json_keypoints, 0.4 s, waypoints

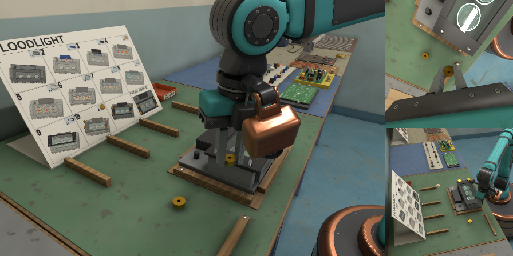R 334 597 124, 0 -1 -100, -47 -88 0, 23. Camera 86 911 388, 66 -59 -47, -65 -76 4
{"arm": {"points": [334.4, 597.6, 243.7, 344.5, 615.8, 123.6, 324.5, 578.0, 123.8]}}

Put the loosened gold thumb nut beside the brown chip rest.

{"arm": {"points": [331.4, 639.4, 183.7, 341.4, 640.2, 63.7, 321.4, 638.1, 63.7]}}
